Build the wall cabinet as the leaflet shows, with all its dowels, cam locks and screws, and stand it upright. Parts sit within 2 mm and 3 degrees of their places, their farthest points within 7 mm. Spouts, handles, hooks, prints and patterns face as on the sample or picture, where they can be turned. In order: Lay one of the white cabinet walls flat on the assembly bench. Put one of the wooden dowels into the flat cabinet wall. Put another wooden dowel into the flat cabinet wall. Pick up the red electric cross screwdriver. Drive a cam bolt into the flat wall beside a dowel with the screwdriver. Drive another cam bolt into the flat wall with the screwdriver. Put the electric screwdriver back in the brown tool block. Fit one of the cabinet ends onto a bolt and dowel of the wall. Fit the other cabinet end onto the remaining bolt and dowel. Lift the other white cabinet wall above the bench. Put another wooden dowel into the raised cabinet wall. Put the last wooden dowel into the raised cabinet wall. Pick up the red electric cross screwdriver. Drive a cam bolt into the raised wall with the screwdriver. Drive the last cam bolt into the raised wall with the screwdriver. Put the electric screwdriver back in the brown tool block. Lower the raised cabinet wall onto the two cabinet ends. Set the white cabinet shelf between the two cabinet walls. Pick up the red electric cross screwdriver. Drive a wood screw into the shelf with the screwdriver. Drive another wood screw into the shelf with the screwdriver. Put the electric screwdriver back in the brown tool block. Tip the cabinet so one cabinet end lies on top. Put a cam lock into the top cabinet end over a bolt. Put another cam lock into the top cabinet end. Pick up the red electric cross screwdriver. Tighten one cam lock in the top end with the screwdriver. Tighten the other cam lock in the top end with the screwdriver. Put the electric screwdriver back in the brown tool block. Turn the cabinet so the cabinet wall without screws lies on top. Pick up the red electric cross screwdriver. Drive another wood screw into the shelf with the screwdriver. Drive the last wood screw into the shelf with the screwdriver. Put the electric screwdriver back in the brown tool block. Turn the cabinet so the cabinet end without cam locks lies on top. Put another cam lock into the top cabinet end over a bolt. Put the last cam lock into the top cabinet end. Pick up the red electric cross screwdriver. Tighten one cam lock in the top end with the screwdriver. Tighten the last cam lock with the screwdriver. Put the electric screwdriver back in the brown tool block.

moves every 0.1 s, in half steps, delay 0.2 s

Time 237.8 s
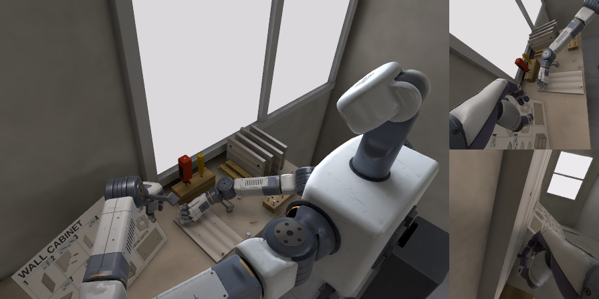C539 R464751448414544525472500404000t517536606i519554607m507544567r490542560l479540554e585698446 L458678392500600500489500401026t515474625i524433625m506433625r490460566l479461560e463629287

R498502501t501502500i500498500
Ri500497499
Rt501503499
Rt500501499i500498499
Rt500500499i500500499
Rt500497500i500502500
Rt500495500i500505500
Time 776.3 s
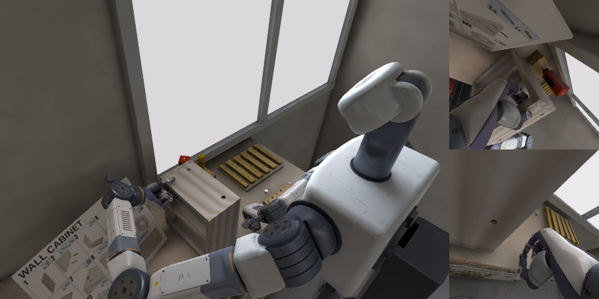C539 R534741430499600500452500588002t518534606i519558608m507544564r490541557l478541552e608692465 L463695438571494570496400496010t515467624i524442624m506442625r490457556l478458551e461668327

R475382495500462500500e466448541
R476382496499462498500e465446537
R475384495499462498500e463444534
R475384495499462498500e463442531
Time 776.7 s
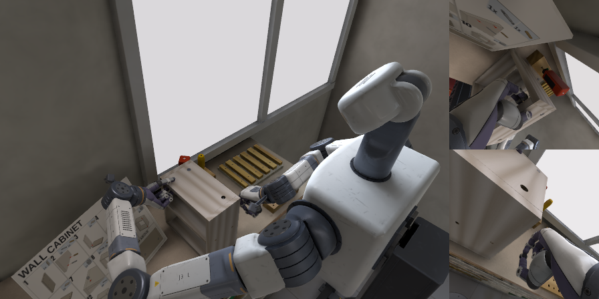C539 R530718428500600500431500572003t518534606i519558608m507545563r490543556l478542551e602683473 L463695438571494570496400495010t515467624i524442624m505442625r490457556l478458551e461668327

R475384495500462500500e461438528
R473382496500462500500e461434528
R471390496500460500500
R458422491499460498500
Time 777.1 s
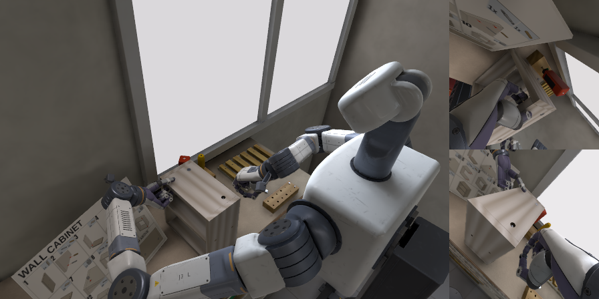C539 R526694427500600500415500552003t518534606i519558608m507545563r489543556l478542551e594671479 L463695438571494570496400496010t515467624i524442624m505442625r490457556l478458551e461668327

R444464486499460498500
R428516482497462500500
R423554483498464501500
R443570488498476501500
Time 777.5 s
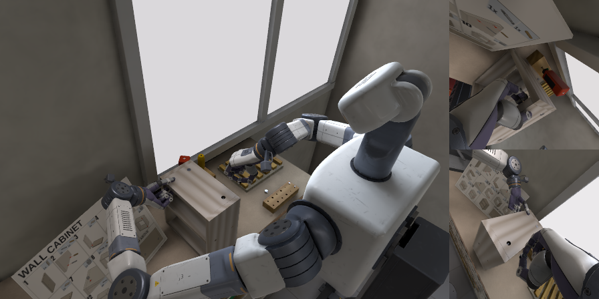C539 R518678425501600500404501527003t518534606i519558608m507545563r489543556l478542551e587661481 L463695438571494570496400496010t515467624i524442624m505442625r490457556l478458551e461668327

R469560494501488502500
R489538499
R496518501
R497506503498500501500
